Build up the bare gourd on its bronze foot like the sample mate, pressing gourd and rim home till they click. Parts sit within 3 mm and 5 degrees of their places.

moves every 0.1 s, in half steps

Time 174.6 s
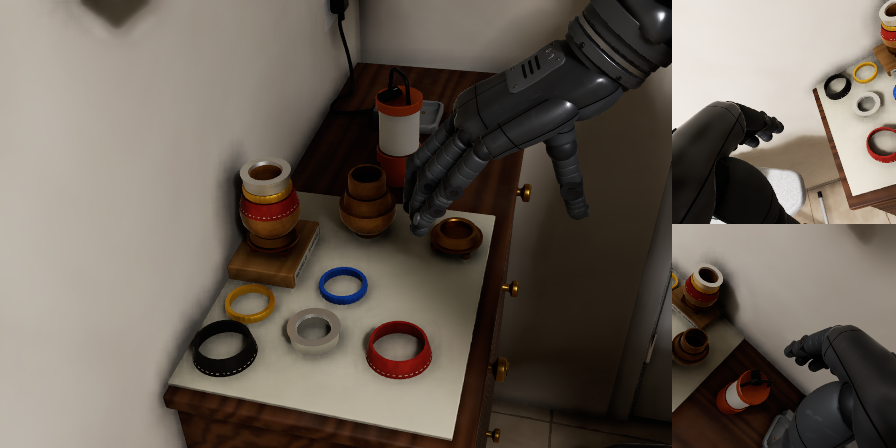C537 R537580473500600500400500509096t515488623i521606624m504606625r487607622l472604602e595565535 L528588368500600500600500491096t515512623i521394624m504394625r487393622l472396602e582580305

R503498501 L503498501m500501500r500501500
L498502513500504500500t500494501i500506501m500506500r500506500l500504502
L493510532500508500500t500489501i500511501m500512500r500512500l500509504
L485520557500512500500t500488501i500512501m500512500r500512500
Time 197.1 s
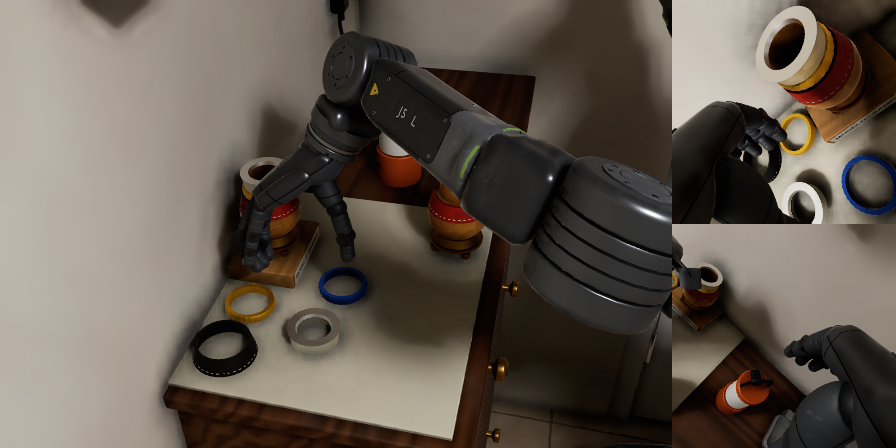C537 R537580473500600500400500509096t515488623i521606624m504606625r487607622l472604602e595565535 L484636413511597476597484480080t515501625i521406625m504406625r488405622l472404607e544584351

L462540499489496499500
L480526504492496501500
hold
hold
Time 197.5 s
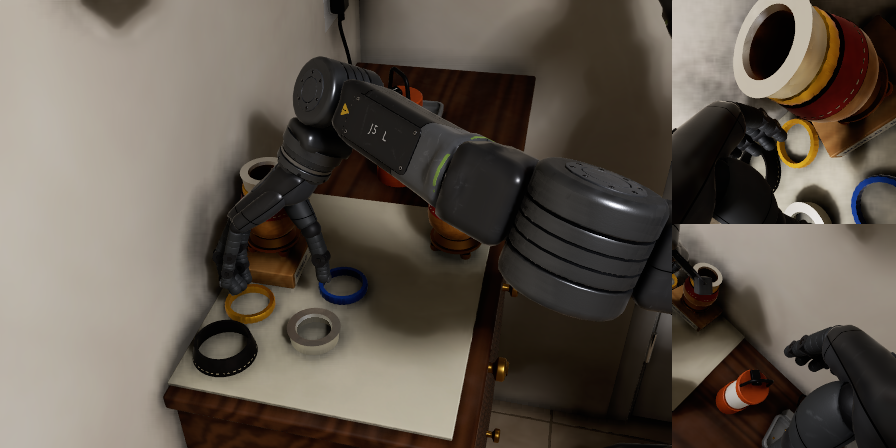C537 R537580474500600500400500509096t515488623i521606624m504606625r487607622l472604602e595565535 L479642413512595471597482483080t515501625i521406625m504406625r488405622l472404607e541587357

hold
hold
Lt499506500i500508500m500507500r500507500l501507503
Li500515501m500513500r500515500l498505502
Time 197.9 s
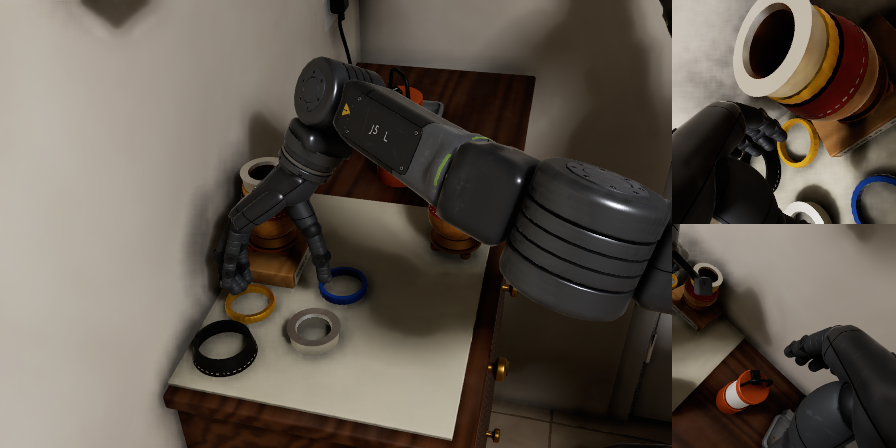C537 R537580473500600500400500509096t515488623i521606624m504606625r487607622l472604602e595565535 L479642413512595471597483483080t515503625i521408625m504407625r488407622l472406607e541587357

Li500514500m500512500r500515500
Li500509500m500510500
Ll500502500
hold
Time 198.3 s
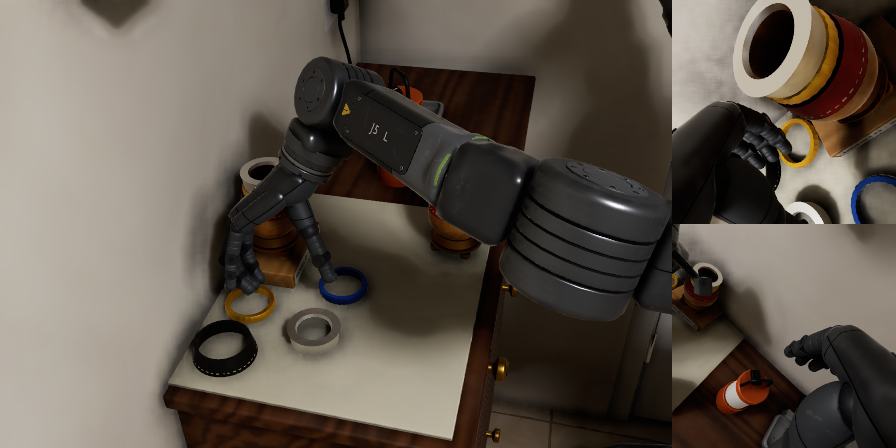C537 R537580474500600500400500509096t515488623i521606624m504606625r487607622l472604602e595565535 L479642413512595471597483483071t514507624i521422626m504421625r488421622l470409609e541587357

Ll501503500
Ll501505501
Ll501505501
Ll501505500
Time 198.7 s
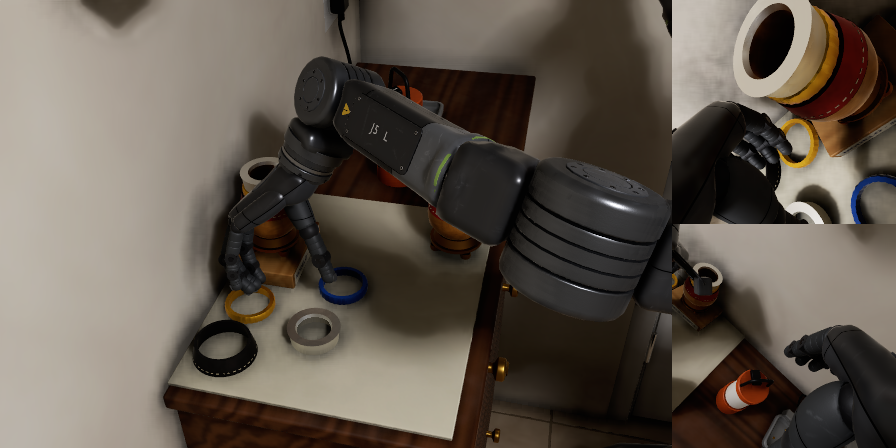C537 R537580474500600500400500509096t515488623i521606624m504606625r487607622l472604602e595565535 L479642413512595471597483483070t514507624i521422626m504422625r488422622l472417610e542587357

hold
Ll501503500
hold
L497506499502500499500
L492520501504500499500
L490530501
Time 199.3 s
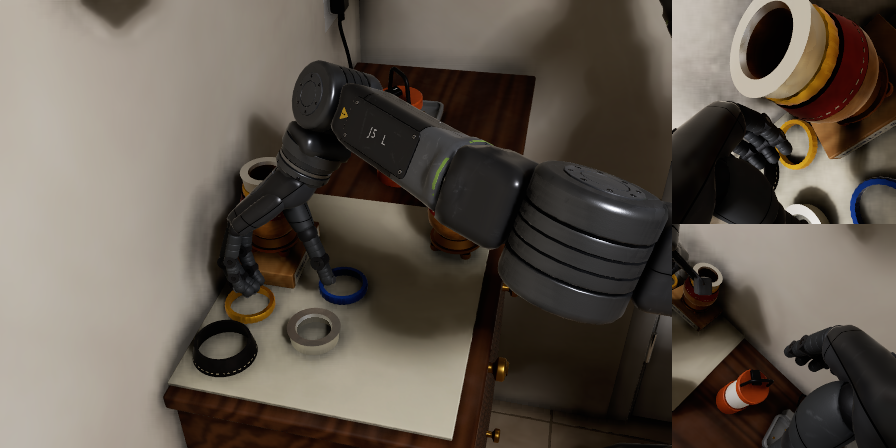C537 R537580474500600500400500509096t515488623i521606624m504606625r487607622l472604602e595565535 L479643413512595472597482483070t514507624i521422626m504422625r488422622l473420610e541589357

L494530502
L500522500
L502514499
L506506498
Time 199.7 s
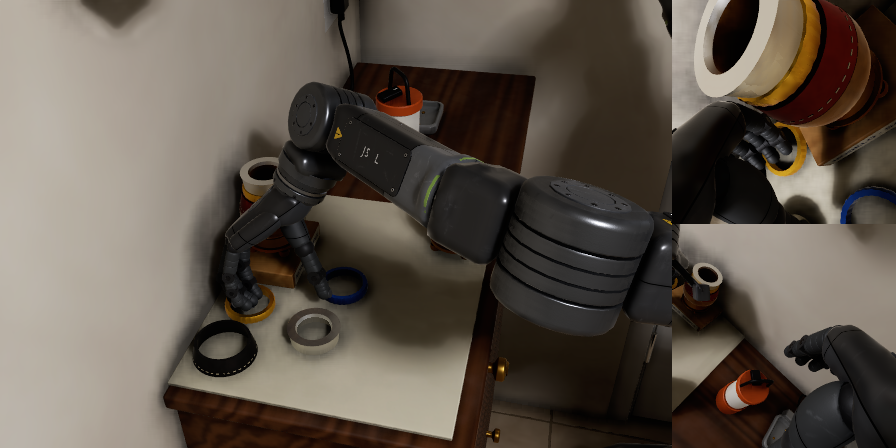C537 R537580474500600500400500509096t515488623i521606624m504606625r487607622l472604602e595565535 L477649414513595473597482483070t514507624i521422626m504422625r488422622l473420610e540591357

L513502496
L522498495
L528496495
L530496495
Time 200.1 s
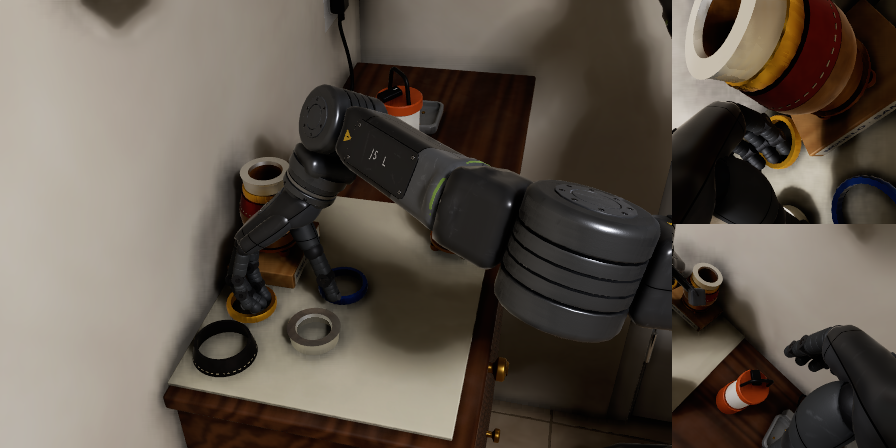C537 R537580474500600500400500509096t515488623i521606624m504606625r487607622l472604602e595565535 L480650413512595473597482482070t514507624i521422626m504422625r488422622l473420610e541591355

L530498495
L526498496
L522498495
L514498498
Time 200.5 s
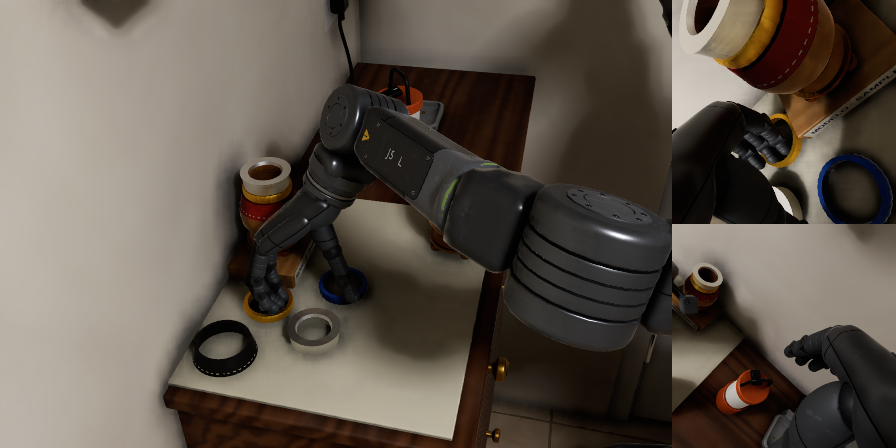C537 R537580474500600500400500509096t515488623i521606624m504606625r487607622l472604602e595565535 L485650413512595473597483483070t514507624i521422626m504422625r488422622l473420610e541590352

L508498498e503492501
L500492500
L496480499
L488470502507500502500
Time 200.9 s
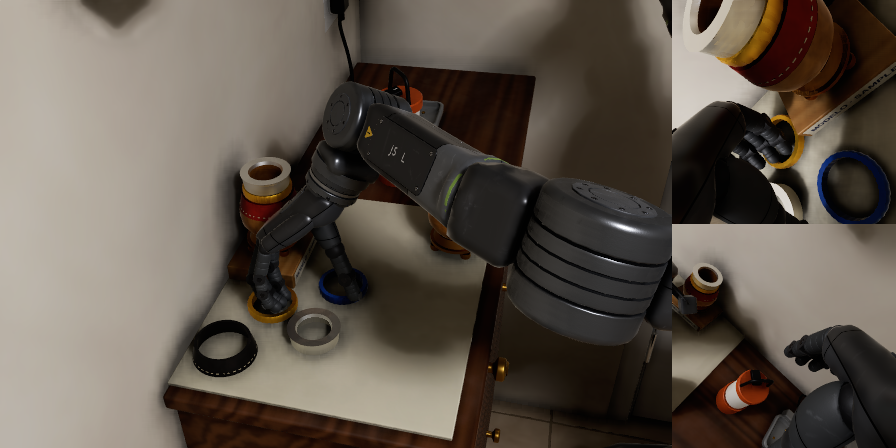C537 R537580474500600500400500509096t515488623i521606624m504606625r487607622l472604602e595565535 L486649413512595473597482483070t514507624i521422626m504422625r488422622l473420610e542588352

L479462500515500508500
L468466500523502512500
L458476501528504514500
L456492501530504516500
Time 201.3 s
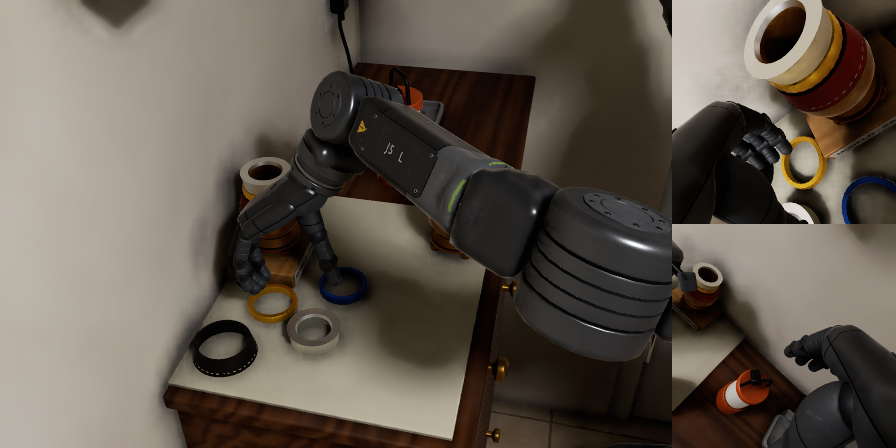C537 R537580474500600500400500509096t515488623i521606624m504606625r487607622l472604602e595565535 L479642414506599486597491479070t514507624i521422626m504422625r488422622l473420610e543589348

L458502501530502514500
L473506500522502510500
L487504500
hold
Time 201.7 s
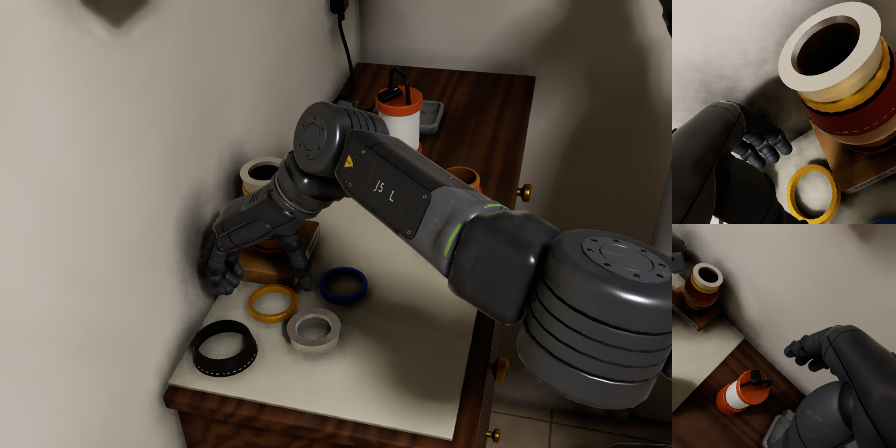C537 R537580473500600500400500509096t515488623i521606624m504606625r487607622l472604602e595565535 L473644415499600500597501477070t514507624i521422626m504422625r488422622l473420610e543594343

L503496501501500502500
hold
hold
L499514498
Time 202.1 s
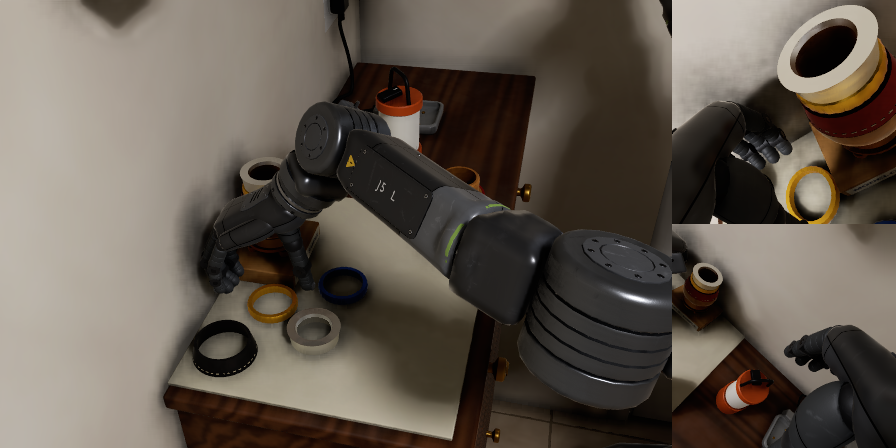C537 R537580473500600500400500509096t515488623i521606624m504606625r487607622l472604602e595565535 L473643415498600501597502477070t514507624i521422626m504422625r488422622l473420610e543594343

L500528500e497506503
L500538500
L501532502
L502526499
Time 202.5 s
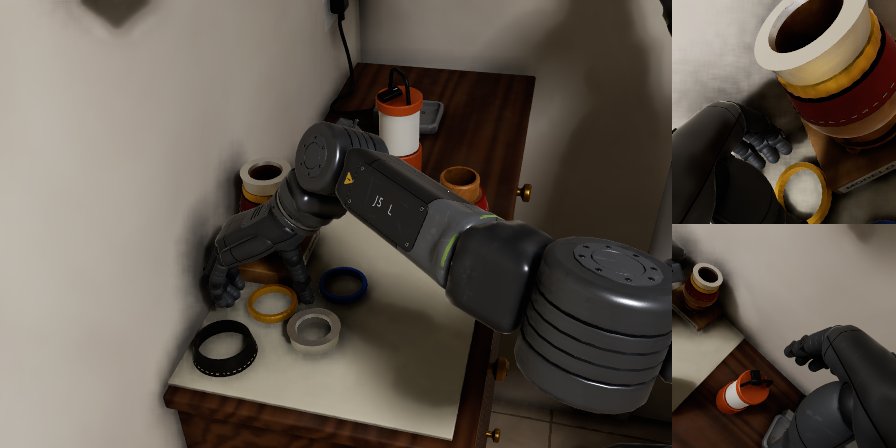C537 R537580473500600500400500509096t515488623i521606624m504606625r487607622l472604602e595565535 L472650415498600500597502478070t514507624i521422626m504422625r488422622l473420610e542596344

L504516499
L503506497
hold
L502500499
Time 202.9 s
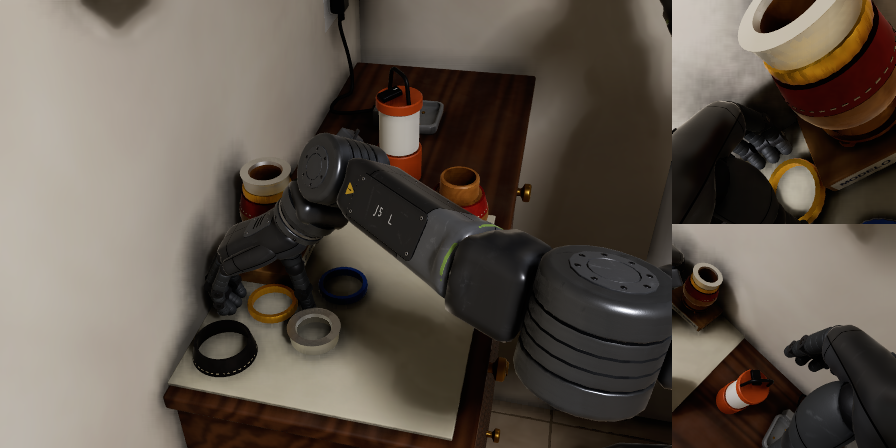C537 R537580473500600500400500509096t515488623i521606624m504606625r487607622l472604602e595565535 L473652415498600501597502477070t514507624i521422626m504422625r488422622l473420610e542597343

Lt499501499
Li500501499
Lt501495500i500506500m500506500r500506500l500504500
Lt501489500i500511500m500511500r500511500l500509500
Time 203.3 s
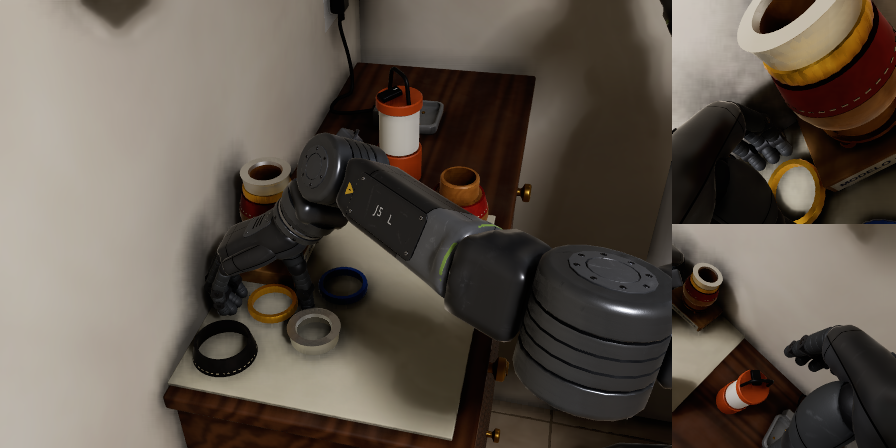C537 R537580474500600500400500509096t515488623i521606624m504606625r487607622l472604602e595565535 L472652415498600501597502478065t514505624i521426625m504424625r488425622l473422610e542597343

Lt501486500r500505500l500510500
Lt501487500m500505500r500506500l500503500
Lt500497500i500502499r500505500l500505500
Lt500495501i500504499m500502499r500506500l500505500
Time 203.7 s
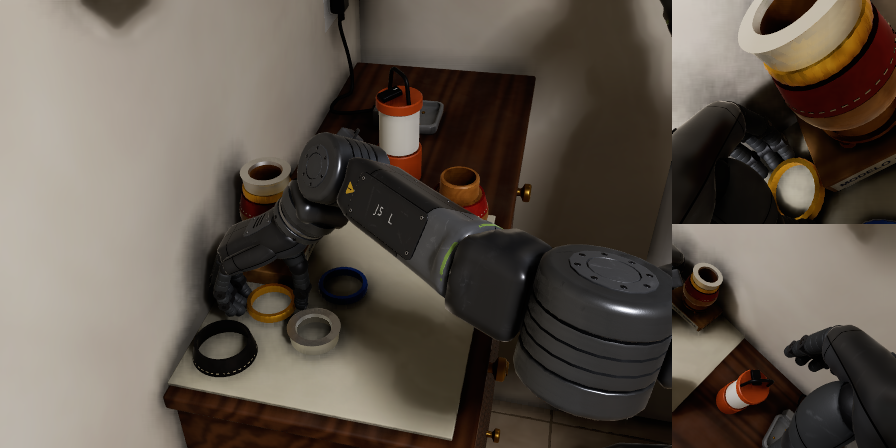C537 R537580473500600500400500509096t515488623i521606624m504606625r487607622l472604602e595565535 L472652415498600501597502478053t515498624i521429626m504430626r488433622l472429610e542597343

Lt499493501i500505499m500503499
Lt499491501i500506499m500505499r500503500l500503500
hold
L501496497
L503490497
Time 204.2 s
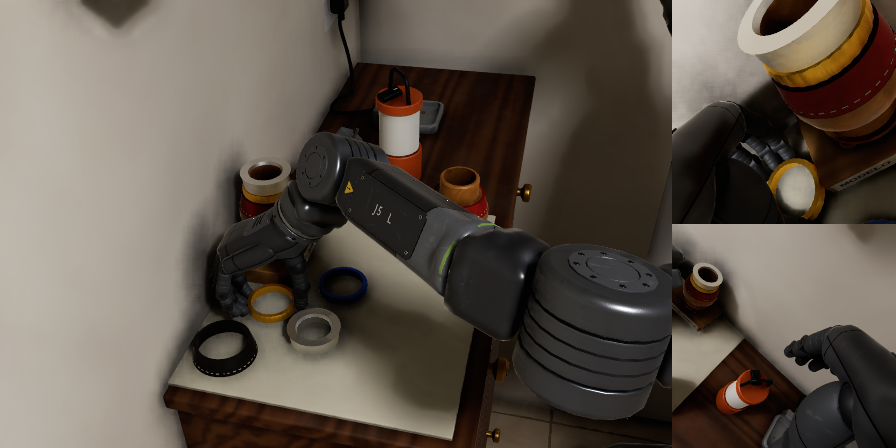C537 R537580474500600500400500509096t515488623i521606624m504606625r487607622l472604602e595565535 L472652415498600500597502478053t515498624i521431625m504430626r488437622l472435610e542597344

L503480497
L511462494500502500500
L522444489500506500500
L541430489500510500500
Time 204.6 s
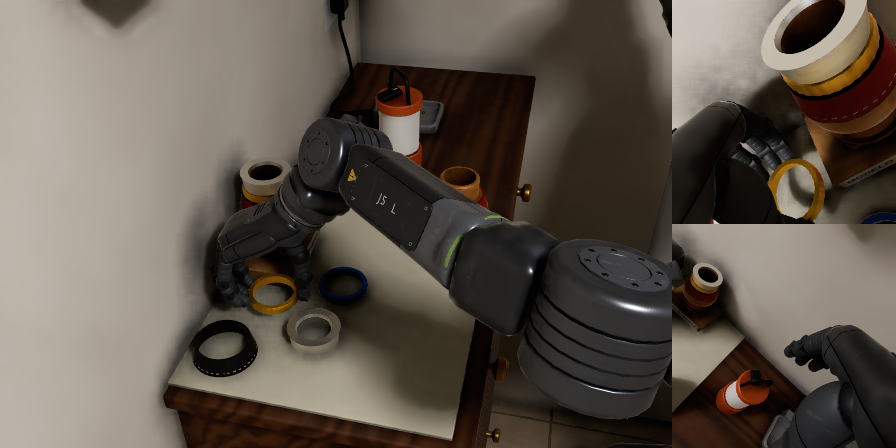C537 R537580474500600500400500509096t515488623i521606624m504606625r487607622l472604602e595565535 L474646414498600500597502476053t514499624i521431625m504430626r488437622l472435610e543594342

L562422497500512500500e528460468
L580424508500512500500e528456474
L592432519500512500500e527458479
L597446528500512500500e522464489
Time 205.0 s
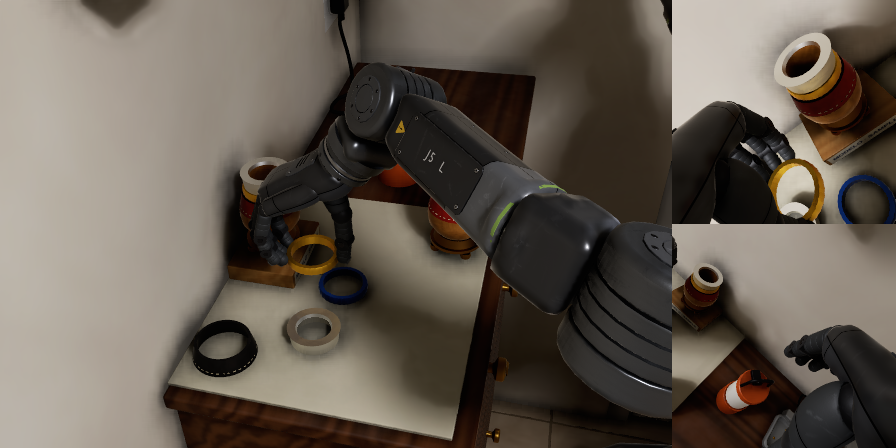C537 R537580473500600500400500509096t515488623i521606624m504606625r487607622l472604602e595565535 L488632415498600501595502468053t514499624i521431625m504430626r488437622l472435610e548586336

L599454534500512500500e520466496
L599460540499512498500e516468503
L599466546499512498500e511468513
L600472552499512498500e509466520
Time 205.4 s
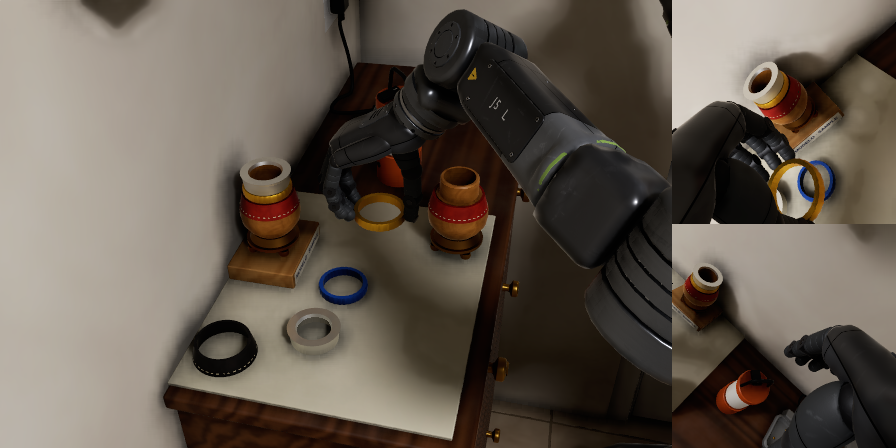C537 R537580473500600500400500509096t515488623i521606624m504606625r487607622l472604602e595565535 L505624422498600501592502462053t514499624i521431625m504430626r488437622l472435610e552580336

L599478555500510500500
L593488556499510498500
L580494561500512500500
L557504555502512499500
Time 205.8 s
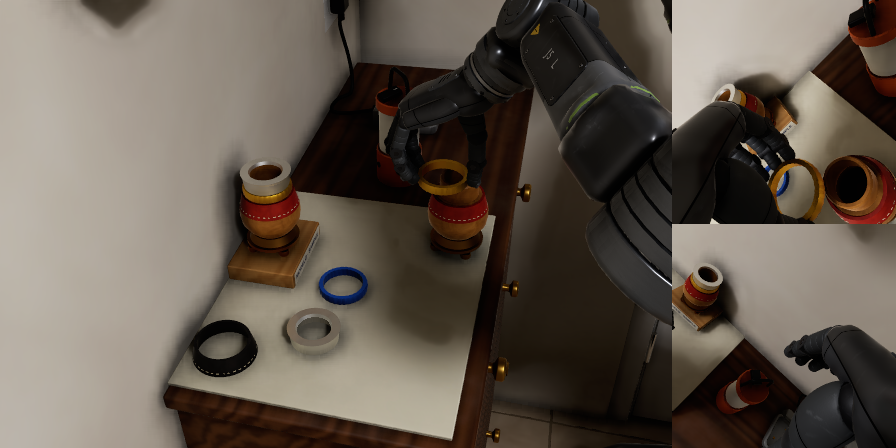C537 R537580474500600500400500509096t515488623i521606624m504606625r487607622l472604602e595565535 L525621434498600500589502454053t514499624i521431625m504430626r488437622l472435610e552574343

L535512545502510499500
L513512529
hold
hold
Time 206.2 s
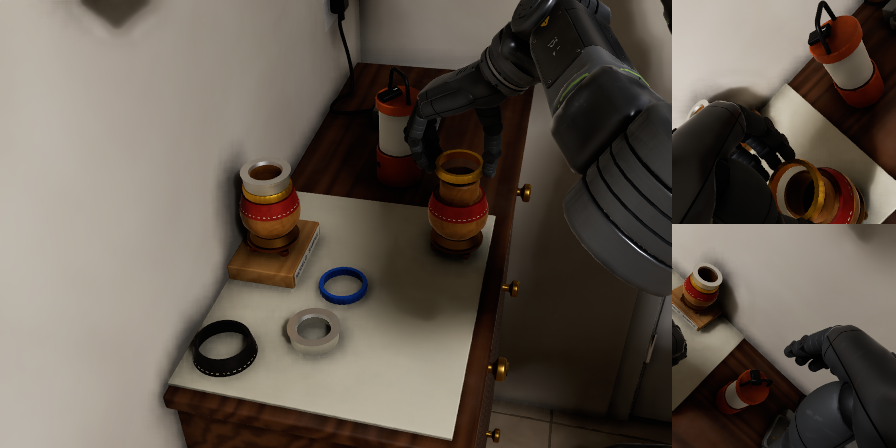C537 R537580474500600500400500509096t515488623i521606624m504606625r487607622l472604602e595565535 L530623441498600501587502450053t514499624i521431625m504430626r488437622l472435610e550574349

L503498497
hold
hold
L502504499496500501500
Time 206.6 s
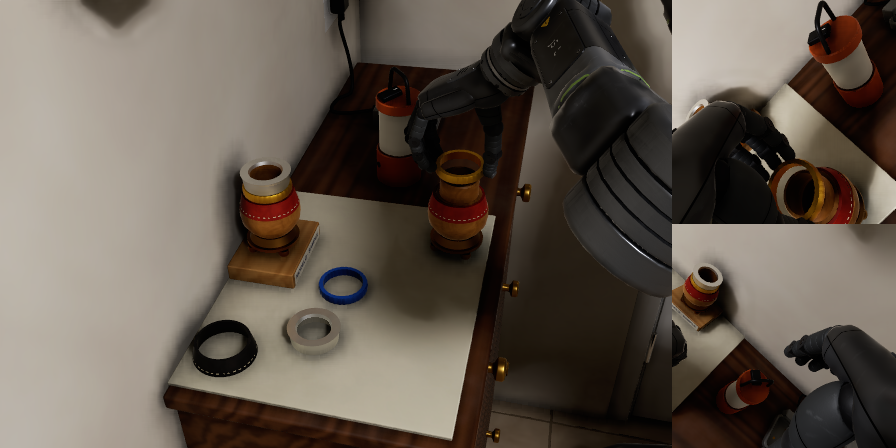C537 R537580474500600500400500509096t515488623i521606624m504606625r487607622l472604602e595565535 L530623441498600501587502450053t514499624i521431625m504430626r488437622l472435610e550574349

L504510501492500502500e502490514
L504512501
L504510499
L501508497
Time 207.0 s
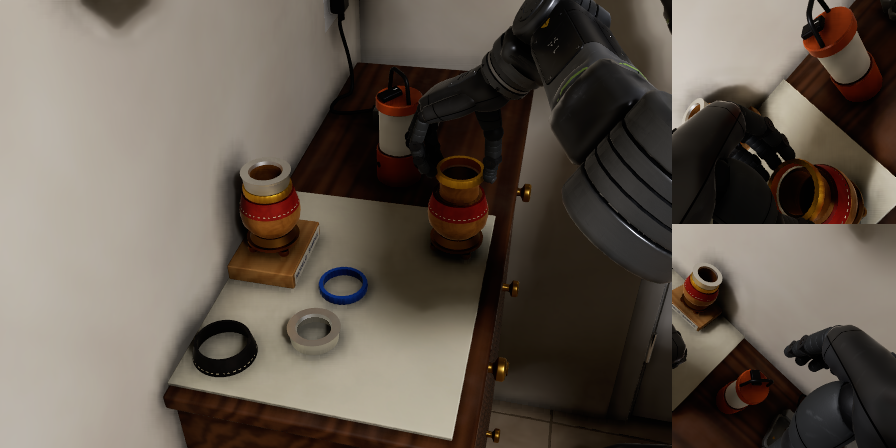C537 R537580474500600500400500509096t515488623i521606624m504606625r487607622l472604602e595565535 L530626442497600498587501450053t514499624i521431625m504430626r488437622l472435610e550573351

L501508497
L501508497
L504508499
L503508497
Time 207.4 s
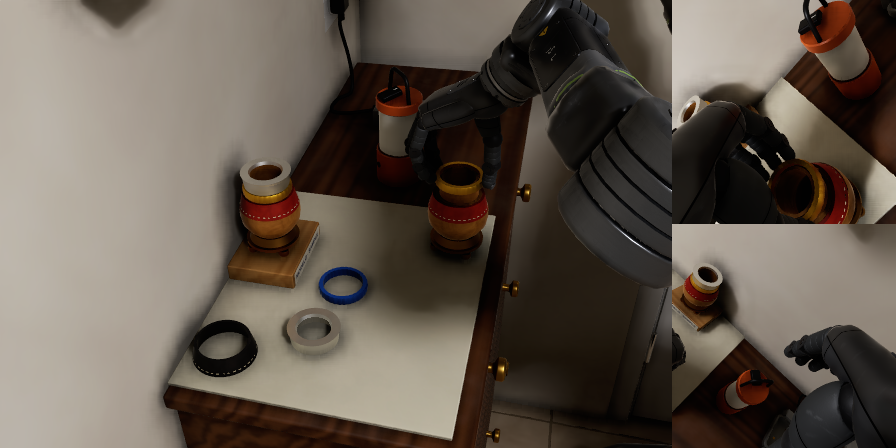C537 R537580474500600500400500509096t515488623i521606624m504606625r487607622l472604602e595565535 L530627442497600498587501450053t514499624i521431625m504430626r488437622l472435610e550574351

L503508497
L501510497
L501510497
L501508497
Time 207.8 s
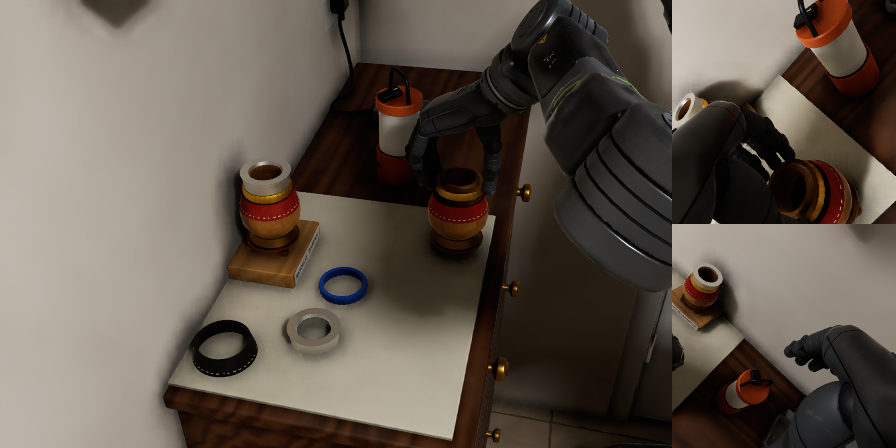C537 R537580474500600500400500509096t515488623i521606624m504606625r487607622l472604602e595565535 L530630442497600498587501450053t514499624i521431625m504430626r488437622l472435610e549575351

L501506497
L502506499t501491500i499504499
hold
L504502499
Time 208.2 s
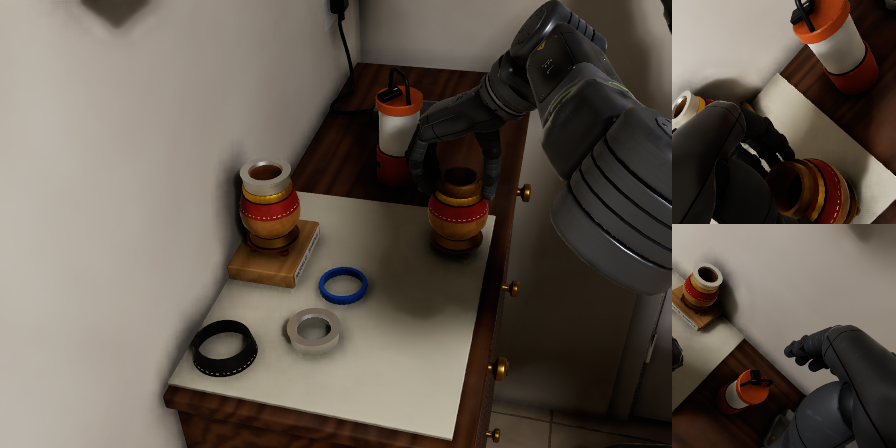C537 R537580474500600500400500509096t515488623i521606624m504606625r487607622l472604602e595565535 L530631442497600498587501450053t515499624i521431625m504430626r488437622l472435610e549575351

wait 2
L501498497
hold
Lt500495500i500502500m500503499
Lt499500500i500500501m500500501
Lt500501500i500499500m500499500r500499500l500499500
Lt500502500i500499500m500498500r500498500l500498500
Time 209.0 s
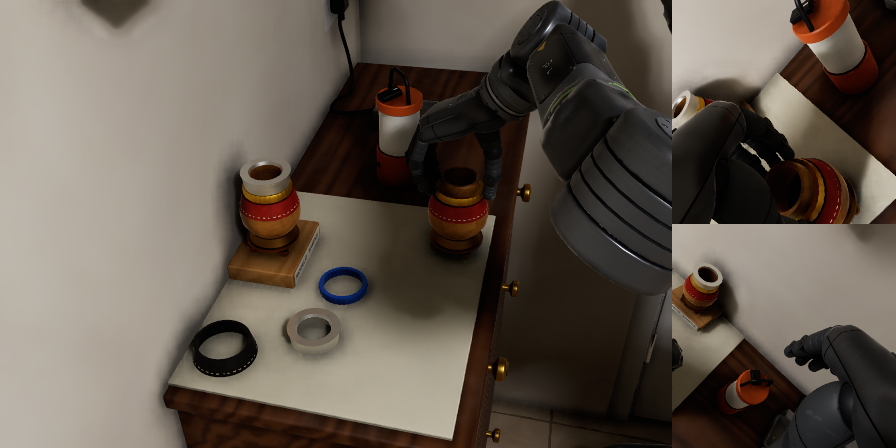C537 R537580474500600500400500509096t515488623i521606624m504606625r487607622l472604602e595565535 L530632442497600498587501450055t515500624i521429626m503429626r488437622l472435610e549575351

Lt500502500i500498499m500498499r500497500l500497500
Lt500503500i500497500m500497500r500496500l500496500
Lt500506500i500487500m500488500r500488500l500488500
Lt500509499i500478500m500479500r500478500l499479500
